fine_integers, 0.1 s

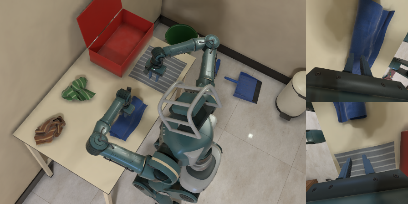R 356 -273 101, 0 10 -100, 100 2 0, 32. L 387 -2 70, 1 -1 -100, -100 0 -1, 19. Base. Camera -59 686 1758, 18 -44 -88, -86 -50 7
35590,-27298,10090,-21460,-21955,-1035,3196,38734,-155,7022,-22171,22247,-220,1912,0,0,0

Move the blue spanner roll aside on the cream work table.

35592,-27318,10087,-21464,-21951,-1032,3196,38735,-155,7023,-22182,22240,-220,1312,10,0,0
